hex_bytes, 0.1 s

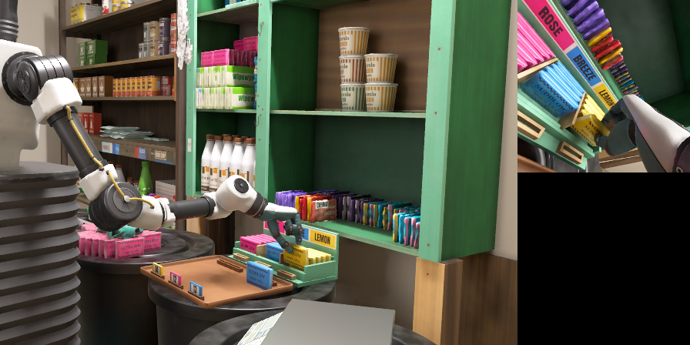R 102 357 1492, 44 89 -14, 78 -30 55, 6, tips 16 32 124, 16 60 125, 7 45 63, -10 43 56, -22 42 51. Base. Camera 1087, 0 11 99, 100 -2 0

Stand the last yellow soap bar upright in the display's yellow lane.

8117F482A800800800FFF7F37A78197E685A81A800800800800800800800800800800800800
